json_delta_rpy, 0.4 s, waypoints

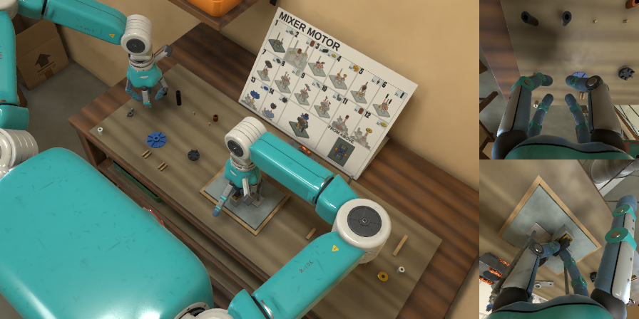R 388 -55 85, 0 0 -100, -1 100 0, 2, tips 0 -7 123, 93 0 111, 0 8 123, -93 0 111. L 424 298 120, 0 0 -100, 71 -71 0, 32, tips 0 23 123, 22 0 123, 0 -22 123, -23 0 123. Base. Camera -55 -352 1034, 45 31 -84, 64 -77 6

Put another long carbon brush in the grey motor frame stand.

{"right": {"position": {"x": 0.3, "y": 2.5, "z": -2.3}, "rotation": {"roll": -0.1, "pitch": 0.0, "yaw": 0.0}, "grip": 0.00, "thumb": {"thumb_x": 0.0, "thumb_y": 13.0, "thumb_z": -8.7}, "index": {"index_x": -0.1, "index_y": 0.0, "index_z": 0.1}, "middle": {"middle_x": 0.0, "middle_y": -18.6, "middle_z": -12.5}, "ring": {"ring_x": 0.1, "ring_y": 0.0, "ring_z": 0.1}}, "left": {"position": {"x": 0.0, "y": -0.1, "z": 0.0}, "thumb": {"thumb_x": 0.0, "thumb_y": 0.4, "thumb_z": 0.1}, "index": {"index_x": 0.1, "index_y": 0.0, "index_z": 0.3}, "middle": {"middle_x": 0.0, "middle_y": -0.1, "middle_z": 0.3}, "ring": {"ring_x": 0.2, "ring_y": 0.0, "ring_z": 0.2}}}
